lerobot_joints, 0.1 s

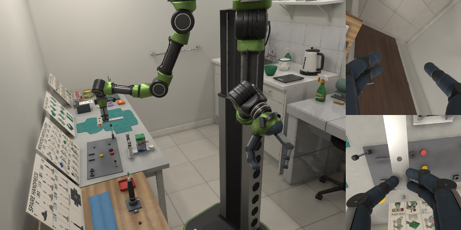R joints 38 18 82 -38 -87 -110, 451 -590 1021, 0 0 -100, 34 94 0, 11, tips 0 -16 146, 12 12 147, -12 12 147. L joints 36 -4 134 -45 -78 -108, 387 561 1228, 41 46 -79, -38 87 31, 67, tips 0 42 145, 12 -42 147, -12 -41 147. Torso joints 827. Base. Camera 986 983 1705, -50 -77 -40, -81 58 -8
{"right_j1.pos": 37.5, "right_j2.pos": 18.2, "right_j3.pos": 81.6, "right_j4.pos": -37.8, "right_j5.pos": -86.6, "right_j6.pos": -109.9, "right_grip.pos": 9, "right_thumb_x.pos": 0.0, "right_thumb_y.pos": -15.8, "right_thumb_z.pos": 145.6, "right_index_x.pos": 11.5, "right_index_y.pos": 12.4, "right_index_z.pos": 147.0, "right_middle_x.pos": -11.5, "right_middle_y.pos": 12.3, "right_middle_z.pos": 147.1, "left_j1.pos": 36.5, "left_j2.pos": -4.1, "left_j3.pos": 133.9, "left_j4.pos": -44.6, "left_j5.pos": -78.2, "left_j6.pos": -108.1, "left_grip.pos": 53, "left_thumb_x.pos": 0.0, "left_thumb_y.pos": 42.3, "left_thumb_z.pos": 145.3, "left_index_x.pos": 11.5, "left_index_y.pos": -41.8, "left_index_z.pos": 146.8, "left_middle_x.pos": -11.5, "left_middle_y.pos": -41.4, "left_middle_z.pos": 146.7, "t1.pos": 827.1, "forward.pos": 0.0, "left.pos": 0.0, "turn_left.pos": 0.0}

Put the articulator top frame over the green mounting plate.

{"right_j1.pos": 37.2, "right_j2.pos": 16.4, "right_j3.pos": 84.3, "right_j4.pos": -37.9, "right_j5.pos": -87.5, "right_j6.pos": -110.1, "right_grip.pos": 0, "right_thumb_x.pos": 0.0, "right_thumb_y.pos": 4.7, "right_thumb_z.pos": 136.7, "right_index_x.pos": 11.5, "right_index_y.pos": -3.0, "right_index_z.pos": 140.0, "right_middle_x.pos": -11.5, "right_middle_y.pos": -3.1, "right_middle_z.pos": 140.1, "left_j1.pos": 36.6, "left_j2.pos": -4.0, "left_j3.pos": 134.0, "left_j4.pos": -44.5, "left_j5.pos": -78.3, "left_j6.pos": -108.2, "left_grip.pos": 53, "left_thumb_x.pos": 0.0, "left_thumb_y.pos": 42.2, "left_thumb_z.pos": 145.3, "left_index_x.pos": 11.5, "left_index_y.pos": -42.0, "left_index_z.pos": 146.7, "left_middle_x.pos": -11.5, "left_middle_y.pos": -41.7, "left_middle_z.pos": 146.8, "t1.pos": 827.0, "forward.pos": -0.1, "left.pos": -0.2, "turn_left.pos": 0.0}
